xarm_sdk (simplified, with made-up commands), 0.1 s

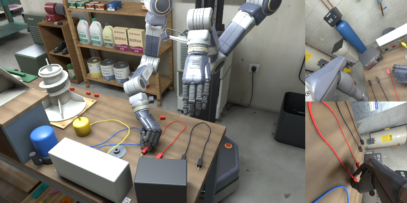R 532 -185 16, 53 -21 -82, 36 93 0, 4, tips 15 32 125, 16 60 126, 6 43 74, -10 40 66, -21 39 60. L 532 -26 251, 0 0 -100, -100 0 0, 96, tips 15 12 123, 21 -106 124, 4 -106 125, -13 -107 122, -28 -104 102. Base. Camera 1137 28 675, -79 -23 -57, -23 97 -7
right.set_servo_cartesian([531.5, -184.7, 16.2, -179.8, 34.8, 159.0])
right.set_gripper_position(38)
right.move_thumb(14.9, 32.4, 124.6)
right.move_index(15.7, 59.9, 126.1)
right.move_middle(6.4, 43.4, 73.9)
right.move_ring(-9.6, 39.9, 65.9)
right.move_little(-20.9, 38.7, 59.8)
left.set_servo_cartesian([531.8, -26.5, 251.1, 179.8, 0.1, -90.0])
left.set_gripper_position(850)
left.move_thumb(15.1, 12.0, 123.1)
left.move_index(21.1, -105.7, 124.2)
left.move_middle(4.0, -106.2, 125.3)
left.move_ring(-12.5, -106.9, 121.5)
left.move_little(-28.1, -104.4, 102.2)
base.move(0.0, 0.0, 0.0)

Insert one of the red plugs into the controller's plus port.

right.set_servo_cartesian([531.5, -184.7, 16.3, -179.8, 34.8, 159.0])
right.set_gripper_position(0)
right.move_thumb(16.4, 41.8, 121.6)
right.move_index(17.2, 49.9, 122.0)
right.move_middle(6.4, 43.4, 71.9)
right.move_ring(-9.6, 39.9, 63.9)
right.move_little(-21.0, 38.7, 57.8)
left.set_servo_cartesian([531.9, -26.5, 251.1, 179.8, 0.2, -90.0])
